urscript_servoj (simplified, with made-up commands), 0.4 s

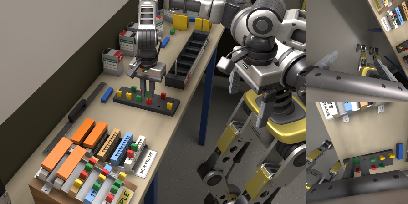R joints 96 40 -95 112 -86 88 21, 400 -135 974, -1 0 -100, 76 -64 -1, 17. L joints -4 128 40 112 -42 101 -138, 298 272 1221, 0 0 -100, 0 -100 0, 110. Torso joints 418. Base. Camera 688 782 1735, -24 -73 -64, -95 32 0
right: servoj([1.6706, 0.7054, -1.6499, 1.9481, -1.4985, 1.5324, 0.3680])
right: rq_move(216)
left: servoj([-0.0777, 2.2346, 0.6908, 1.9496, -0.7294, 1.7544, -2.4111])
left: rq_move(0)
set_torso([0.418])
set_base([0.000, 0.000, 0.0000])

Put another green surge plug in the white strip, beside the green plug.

right: servoj([1.6435, 0.3318, -1.6279, 1.5534, -1.4976, 1.5359, 0.3493])
right: rq_move(255)
set_base([0.000, 0.000, -0.0001])
